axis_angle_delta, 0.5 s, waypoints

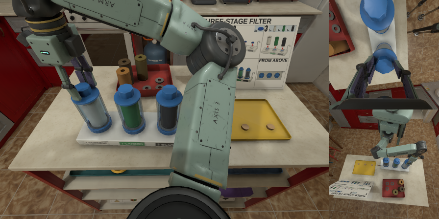R 497 309 207, 0 0 -100, -100 -6 0, 50. Base. Head 13 48. Camera 233 17 473, 65 15 -74, 22 -98 0

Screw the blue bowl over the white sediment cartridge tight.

position: 0.0 0.0 0.0; rotation: 0.00 0.00 1.00 60.2
base: 0.0 0.0 0.0
head: -0.2 -0.1
